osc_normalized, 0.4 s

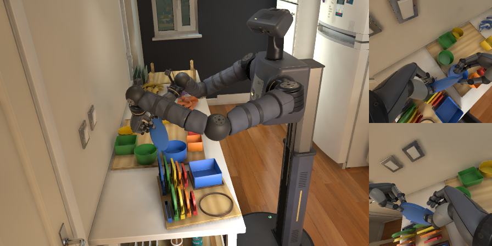R 571 19 291, 14 84 -53, 87 -36 -34, 24, tips 15 27 124, 21 66 126, 5 65 126, -12 65 122, -28 65 109. L 607 117 300, -61 -32 -72, -79 31 53, 0, tips 15 -39 124, 24 -50 126, 6 -51 124, -10 -43 56, -22 -42 51. Base. Camera 563 1279 894, -7 -89 -45, -99 11 -5

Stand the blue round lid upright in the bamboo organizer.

[0.000, 0.000, 0.000, 0.000, 0.000, 0.000, 0.48, 0.006, 0.021, 0.000, 0.000, 0.000, 0.000, 0.000, 0.000, 0.000, 0.000, -0.002, -0.002, 0.005, 0.025, 0.000, 0.000, 0.000, 0.000, 0.000, 0.000, 0.000, 1.00, 0.000, 0.000, 0.000, 0.000, 0.000, 0.000, 0.000, 0.000, 0.000, 0.000, 0.000, 0.000, 0.000, 0.000, 0.000, 0.000, 0.000, 0.000]
